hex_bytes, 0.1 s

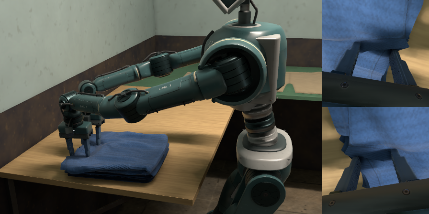R -293 632 1439, -1 100 -9, 97 -1 -22, 52. L -316 632 1337, 4 100 9, -98 2 22, 51. Base. Camera 1489, -1 33 94, 100 3 0

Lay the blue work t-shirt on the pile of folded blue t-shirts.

7FB8008007FB7F57FE864800800800800800800886800800800
